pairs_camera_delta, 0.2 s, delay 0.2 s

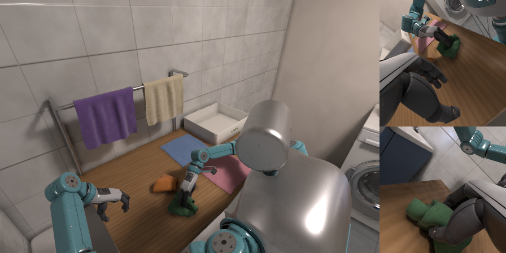R -19 343 841, -16 96 23, -47 13 -87, 18, tips 15 26 124, 21 58 126, 4 60 126. L -269 316 684, 1 86 51, -78 32 -53, 50, tips 15 -14 124, 21 -79 126, 4 -79 125. Base. Camera 762, -1 -86 -51

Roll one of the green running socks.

R: position x=+10 y=-62 z=-9 rotation rx=+0.8 ry=+7.1 rz=+3.5 grip=-16 thumb thumb_x=+1 thumb_y=+8 thumb_z=-1 index index_x=+0 index_y=-6 index_z=-2 middle middle_x=+0 middle_y=-3 middle_z=-1 | L: position x=+0 y=+0 z=+0 grip=+1 thumb thumb_x=+0 thumb_y=+0 thumb_z=+0 index index_x=+0 index_y=-1 index_z=-1 middle middle_x=+0 middle_y=+0 middle_z=+0 | base forward=+0 left=+0 turn_left=+0.0
